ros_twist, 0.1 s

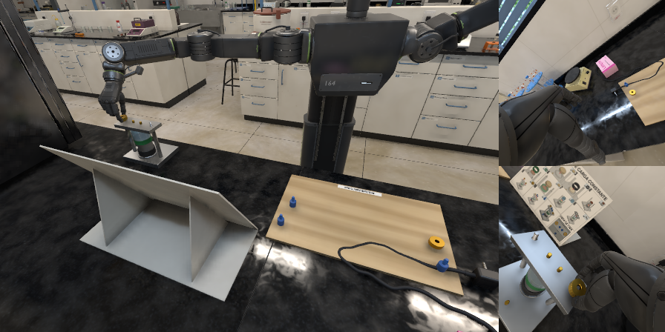R 256 -767 1060, 1 1 -100, 100 -2 1, 15, tips 6 19 105, 18 54 106, 5 38 58, -9 34 52, -18 34 47. L 444 290 1239, 0 0 -100, -100 0 0, 81, tips 13 10 103, 18 -89 104, 3 -90 105, -11 -90 102, -24 -88 86. Base. Camera 993 -233 1424, -79 -11 -60, -11 99 -5

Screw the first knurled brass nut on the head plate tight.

right_twist: {linear: {x: 0.000, y: 0.000, z: 0.000}, angular: {x: 0.00, y: 0.00, z: 0.00}}
right_gripper: {position: 0.000}
right_thumb: {thumb_x: 0.010, thumb_y: -0.001, thumb_z: -0.001}
right_index: {index_x: -0.013, index_y: 0.003, index_z: 0.002}
right_middle: {middle_x: 0.000, middle_y: 0.000, middle_z: 0.000}
right_ring: {ring_x: 0.000, ring_y: 0.000, ring_z: 0.000}
right_little: {little_x: 0.000, little_y: 0.000, little_z: 0.000}
left_twist: {linear: {x: 0.000, y: 0.000, z: 0.000}, angular: {x: 0.00, y: 0.00, z: 0.00}}
left_gripper: {position: 0.081}
left_thumb: {thumb_x: 0.000, thumb_y: 0.000, thumb_z: 0.000}
left_index: {index_x: 0.000, index_y: 0.000, index_z: 0.000}
left_middle: {middle_x: 0.000, middle_y: 0.000, middle_z: 0.000}
left_ring: {ring_x: 0.000, ring_y: 0.000, ring_z: 0.000}
left_little: {little_x: 0.000, little_y: 0.000, little_z: 0.000}
cmd_vel: {linear: {x: 0.000, y: 0.000}, angular: {z: 0.00}}
